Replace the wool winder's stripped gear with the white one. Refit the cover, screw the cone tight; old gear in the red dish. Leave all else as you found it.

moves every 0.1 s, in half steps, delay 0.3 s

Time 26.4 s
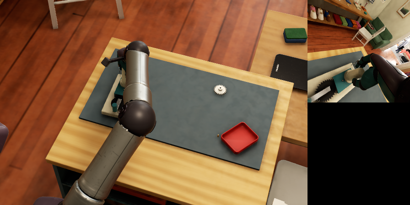C553 R471859557500600498486502599035t515522625i524571626m506572625r490541563l478539556e479777448

R504488499504628497500l500500502e343496541
R504486499504632497500e368522552
R504490501501638496500e393544565
R502492500501640496500l501500501
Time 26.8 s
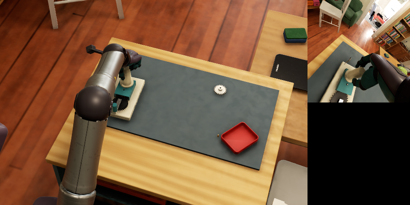C553 R471859557498600499552502585035t515522625i524571626m506572625r490540566l478539558e451769452

R500494500499640496500
R498496498499640496500
R497496496500634498500
R495498497498622498500
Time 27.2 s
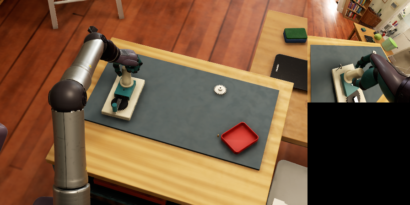C553 R472858557498600500594502535035t515522625i524571626m506572625r490540566l479539559e439774460

R495498497498608500500t500503500i500496500m500499501
R497500495498584500500t500506500i500493500m500496501
R498502492498558500500
R498500492498532500500t500505500m500494500
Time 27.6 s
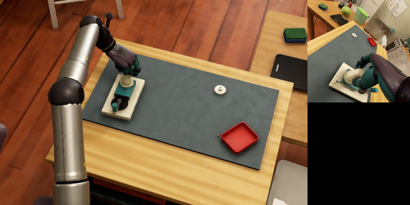C553 R472858557500600501593501463035t515521625i524571626m506572625r490540566l479539560e434791475

R499500494t500507498i499495498m500496498
Rt501519495i498490497m500492497r500500497l500500498
Rt502524492i498487496m499490495
Rt502522493i498488496r500500497l501500497
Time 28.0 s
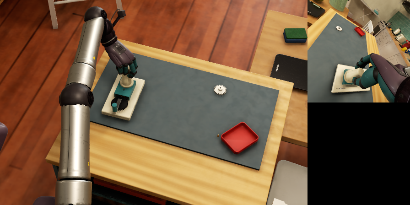C553 R472858557500600500576500436026t515526625i524565626m506568626r490540566l479539560e439808485

Rr500500497l501500497
R501498496500492500500t501520494i498488497m500491497r500500497
R501498496500466500500t501519494r500500497l500500498
R501498496500438500500i498489497r500500497l500500498
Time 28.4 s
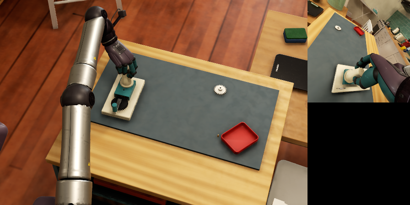C553 R472858557500600500576500435023t516528624i524565625m506567625r490540563l479539557e439809485

R501498496500414500500t501518495l500500498
R501498496500396500500t501516495i498490497m500493497r500501497l500501498e479376419
R501498496502384500500t501516496i498491498m500494498l500501498
R501498494502376500500t501515496i498492498
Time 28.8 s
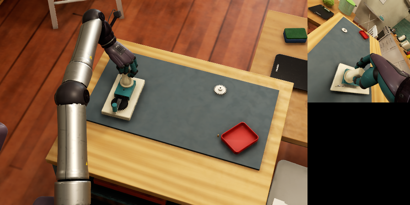C553 R472858557500600500591500458023t515527624i524564626m506567625r491540559l479539554e435797479

R499498494502374500500r499501499l500501499
R501500494502374498500m500495499
R501500496502374498500t499515496i499493498m500496499r499502499l500501499
R501500496502374498500t499514497
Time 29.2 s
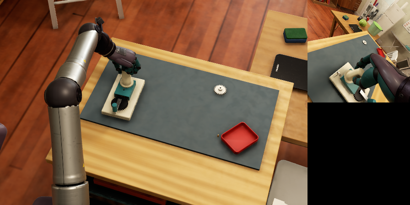C553 R471858557499600500599501513024t516526624i524564626m506566625r491541557l479540552e434782468

R501500496502376500500
R503502495502378500500
R503502495502378500500t499513497e665516459
R504502497502380500500t499512497
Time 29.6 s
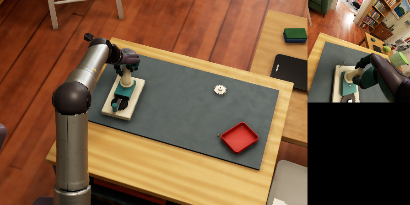C553 R471858557499600499567501574024t516526624i524564626m506566625r490542556l478542551e443770456

R504500497502380502500i499493498m501496499
R506500499502378502500
R506498499503376504500
R506498499503374504500t500514496
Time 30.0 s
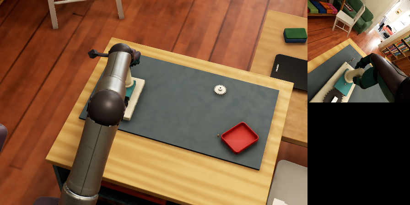C553 R471858557501600499498501600024t515526624i524564626m506567625r490542556l478542551e473773448

R506498499503374504500
R506498499503374504500t500515496i499493498
R506500499501386504500t500509498i499496499m500497499
R504500499501418504500t499501500i500499500m500499500
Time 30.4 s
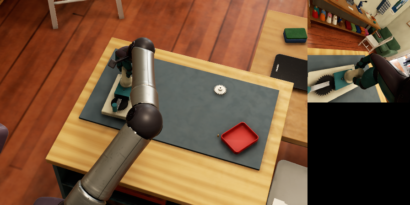C553 R471858557501600499441501581024t515526624i524564625m507566625r490542556l478542551e490787449

R504500499500450502500t499498500i500501500m500502500
Rt498496500i500503500m500504500
R504500497500506500500t498495500i499507500m500506500r500499501l500499501
R504498497500552500500i499507500m500504500r500497503e527464453
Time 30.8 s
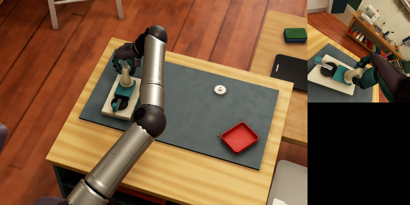C553 R471858557500600501406500533026t517524625i525565626m507567626r490542556l478542551e493806463

R502498498500596500500t499499500r500498506l501498505
R501496496500624502500t500501500i500501500l501499504
R499498496500636502500
R499502496500638502500r500500502l500500502
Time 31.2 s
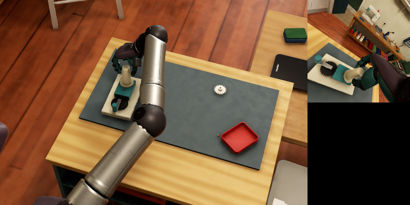C553 R472858557501600500414501550037t515520625i524572626m507572625r490540559l478540553e495801458

R499502496502638502500r500500502
R502500498504632499500r500500502l500500502
R504494497504628499500r500500502
R504490499504624499500r500500502l500500502
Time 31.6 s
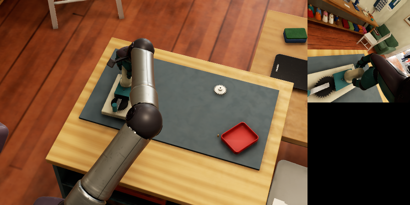C553 R471859557500600498462502593036t515521625i524572626m507572625r490540563l478540556e490786449

R504488499504624499500r500500502
R504486499504626497500e349500542
R504488499504632497500l501500501e372524553
R504490501501638496500e396548569
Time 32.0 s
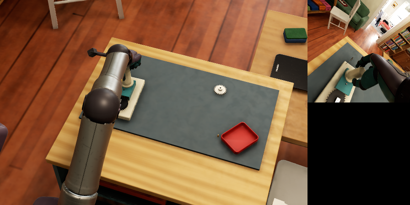C553 R471860557498600498540502592036t515521625i524572626m507572625r490540566l478539559e456769451

R502492502501640496500e417570583
R500494500499640496500
R498496498499640496500
R495498497500632498500
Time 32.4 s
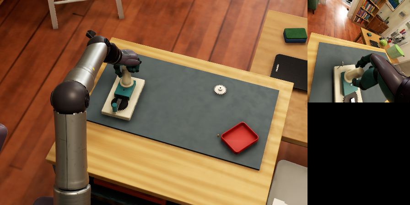C553 R472859557498600500591502540036t515521625i524572626m507572625r490540566l479539559e438775461

R495498497498620498500
R497498496498606500500t500506500i500494500m500495500
R497500495498580500500i500493500
R498500492498552500500t500506500i500493500m500495500
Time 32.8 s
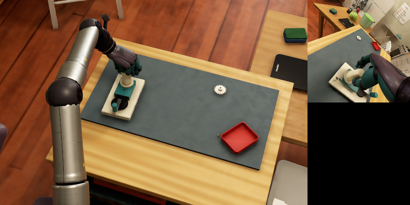C553 R472858557500600501595501468036t515521625i524572626m507572625r490540566l479539559e434792476

R498500492498526500500t500505499i500497499m499498499
Rt501516495i499493497m499492496r500500498l500500498
R499500494t503526491i498488496m499487495r500500497
Rm500489496l501500497
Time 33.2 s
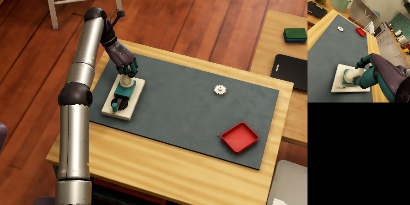C553 R472858557500600501577500436026t515526625i524566626m507568626r490540566l479539559e439807484

Rt502525491i498488496m500488496r500500497
Rr500500497l501501498
R501498496500488500500t501523492m499490496l500500498
R501498496500460500500t501521493i498489497r500500497l500500498
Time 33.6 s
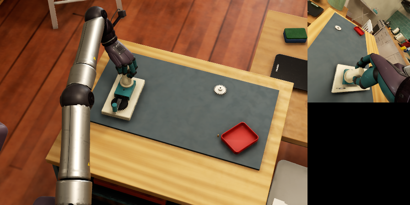C553 R471858557500600500576500435023t516528624i524565625m506567625r490540563l479539557e439809485

R501498496500434500500t500520493i498490497m500491496l500500498
R501498496500408500500t500520494m500491497r500501497l500501498
R501498496500392500500t500519494m500492497r500501497l500501498e480376416
R501498496502380500500i499491497l500501498
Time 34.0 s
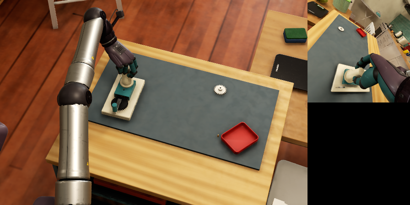C553 R471858557500600500586500449023t516528624i524565625m506567625r490540560l479540554e436801481

R501498496502374500500r500501498
R501498494502372498500t500521493l500501499
R501498496502372498500t501522492i498491497m500491497r500501499
R501498496502374498500t501524492i498490497r500502499
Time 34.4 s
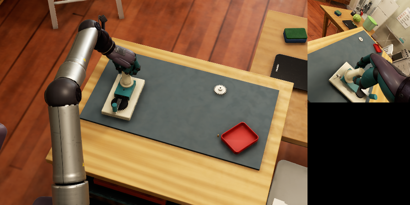C553 R471858557499600500600501500023t516527624i524565625m506566624r490541557l478541552e433786471

R503498495502374500500t501525492i498489497m500490497
R503500495502374500500t501527490i498488496m500489496
R503500495502376500500t501526491
R504500497502378500500t500525491e672522462
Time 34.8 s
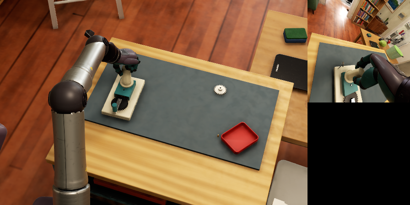C553 R471858557499600499570501571023t516527624i524565625m506567624r490543556l478542551e443770455

R504500497504380499500t500524492i498489497m500490497
R505498497504378501500
R506498499505376503500
R506498499503374504500t501523493
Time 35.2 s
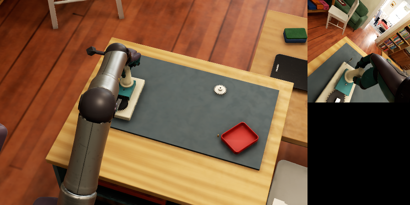C553 R471858557501600498509502600023t515528624i523565625m506567624r490543556l478542551e468771449

R506498501503374504500t501522493i499490497m500491497
R506498501503372504500
R504498501503372504500t500521493i499491497m500492497
R504498499503390504500t499511497i499496499m500496499
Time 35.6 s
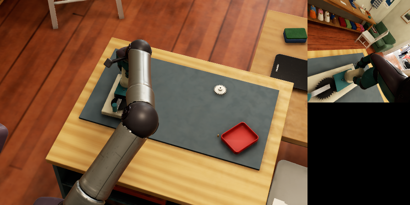C553 R471858557501600499444501583023t515527624i523564625m506566625r490543556l478542551e491788450

R504500499500424502500t499500500i499500500m499500500
R502500500500456502500t499498500i499502500m500502500
Rt498496500i500503500m500504500
R502498500500516500500t498496500i500503500m500505500
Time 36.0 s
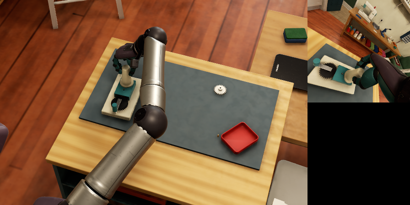C553 R471858557500600500406500535025t518526624i524566625m506566625r490543556l478542551e493805462

R502498498500562500500m500503500
R501496496500604500500i500502500r500499502l500499501e530412410
R501496494500628500500i500502500r500498504l501498503
R501500496500638502500m501500500r500499503l501498506
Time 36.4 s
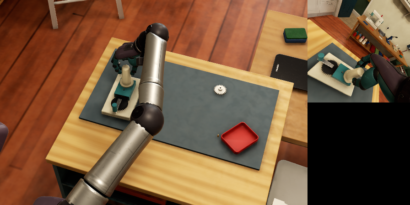C553 R471858558500600500407500537033t516522624i523569625m505571625r490543556l478542551e493805462

R499502496502640502500t499500500r500499506l500500504
R502502498502638500500i500501500m500501500l500499503
R502498498504632499500l500500502
R504494497504628499500r500500502
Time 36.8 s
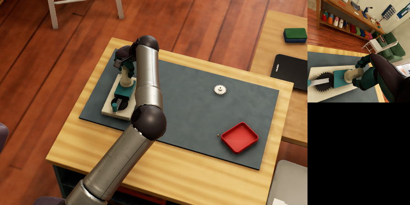C553 R471859557500600498455501590035t516521624i523571625m506571625r490541560l479540556e489785449

R504490497504624499500r500500502l500500502
R504488499504624499500
R504486499504628497500r500500502e350504544
R504488501503634495500e373528557
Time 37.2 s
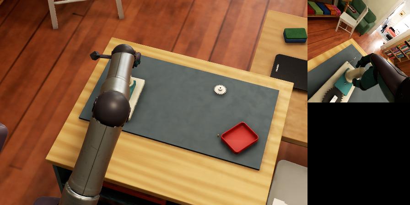C553 R471860557499600498526502597036t515521624i524572625m506572625r490541564l478540558e461770450

R502490502501640496500l501500501
R502492500501642496500
R500494498499642496500
R498496498499640496500
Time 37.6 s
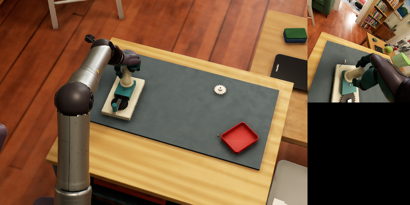C553 R472859557498600500583502555036t515521624i524572625m506572625r490541566l478539559e440772458

R497496496500630498500
R495498497498616498500t500501500
R497498495498600500500t500505500i500496500m501496500
R497500495498574500500
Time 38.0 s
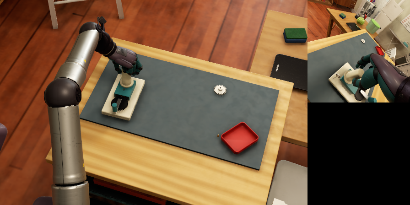C553 R472858557499600501599501489036t515521624i524572625m506572625r490541566l479539560e434783469

R499500494498548500500t500505500i500496500m500496500
R499500494t500505500i500496500m500496500
Rt501508498i500497499m499497499r500500499l500500499
Rt502522493i499491497m499491496r500500497l500500497
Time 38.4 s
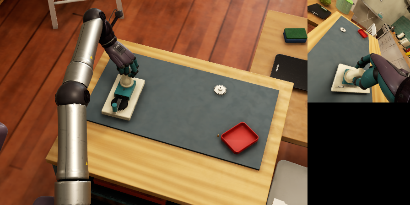C553 R472858557500600501579500439028t515525624i524568625m507569625r490541566l479539560e438806484

Rt504533486i498485495m499485493
Rr500500497l501500497
Rt503532487i498483495m500484494r499500497l501500498
R503498495500484500500l501500498
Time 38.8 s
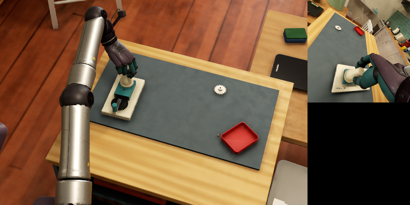C553 R471858557500600500576500435024t515528624i524566625m506568624r490541564l479540558e439809485

R503498495500456500500t503531487i497484495r500500497l500500498
R501498496500430500500t503528489i497487496m500487495l500500498
R501498496500408500500t503524491i498489496m500489496r500501497l500500498
R501498496502388500500t502522493i499490497m500490497l500501498e482374414
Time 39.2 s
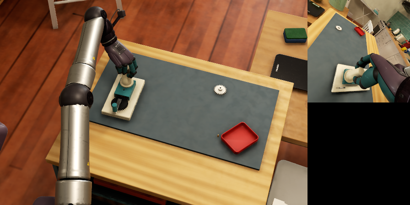C553 R471858557500600500581500442023t515528624i524565625m506567624r490540561l479540555e437805483

R501498496502374500500t502520494i499491498m500491497r500501497l500501498
R501498496502366500500t502520494i498492498
R501500496502364498500t502519494i498493498m500492497r500501498l500501499
R501500496502364498500t501518495m500493498l500501499
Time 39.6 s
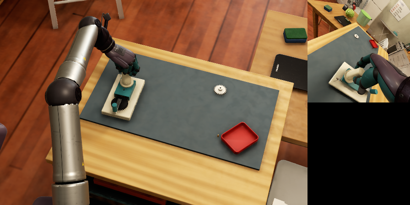C553 R471858557499600500600501495024t515527624i524565625m506567625r490541558l479540552e433785470

R501500496502366500500t501519495r499501499
R501500496502370500500t501522493i499491497m500492497
R504500497502374500500t501524492i499490497m499491496
R504502497502378500500r500501500e663510458
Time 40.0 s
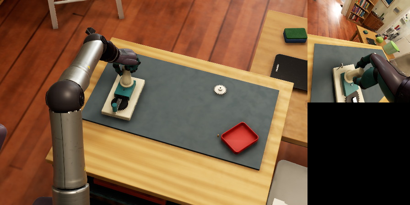C553 R471858557499600499576501565024t515527624i523565625m506567625r490542556l478542551e441771456

R504502497502380500500t501524492i498489497m500489497
R504500499502378502500t502526491i498488497m500489497
R504498499503374504500t502527490m500488496
R504498499503370504500
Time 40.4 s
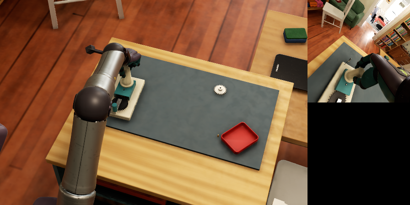C553 R471858557501600498516501599023t515528624i524565625m506567624r490543556l478542551e464770449

R506498499503366505500t502526491i498489497m500489496
R506498501503364505500t502524492i498490497m500490497
R506498501501370506500t502523492i499492497m500491497
R504500497501400504500t502521494m500492497
